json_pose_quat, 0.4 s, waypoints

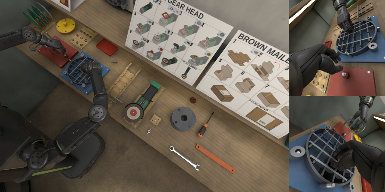R 562 47 54, 1 9 -100, 4 100 9, 16, tips 13 26 104, 20 55 105, 5 53 105, -8 33 51, -18 33 47. L 564 267 109, 3 -3 -100, -60 80 -4, 14, tips 13 -26 105, 20 -53 106, 5 -53 105, -8 -34 55, -18 -33 50. Base. Camera 350 -560 1013, 29 18 -94, 57 -82 2
{"right": {"position": [0.562, 0.047, 0.054], "rotation": [0.006, 0.019, 0.999, 0.043], "gripper": 0.016, "thumb": [0.013, 0.026, 0.104], "index": [0.020, 0.055, 0.105], "middle": [0.005, 0.053, 0.105], "ring": [-0.008, 0.033, 0.051], "little": [-0.018, 0.033, 0.047]}, "left": {"position": [0.564, 0.267, 0.109], "rotation": [0.012, -0.318, 0.948, -0.019], "gripper": 0.014, "thumb": [0.013, -0.026, 0.105], "index": [0.020, -0.053, 0.106], "middle": [0.005, -0.053, 0.105], "ring": [-0.008, -0.034, 0.055], "little": [-0.018, -0.033, 0.050]}, "base": [0.000, 0.000, 0.000]}

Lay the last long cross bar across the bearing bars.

{"right": {"position": [0.555, 0.000, 0.098], "rotation": [0.011, 0.177, 0.984, 0.032], "gripper": 0.015, "thumb": [0.013, 0.025, 0.104], "index": [0.020, 0.053, 0.105], "ring": [-0.008, 0.034, 0.055], "little": [-0.018, 0.033, 0.049]}, "left": {"position": [0.563, 0.267, 0.109], "thumb": [0.013, -0.025, 0.105], "little": [-0.017, -0.033, 0.050]}}
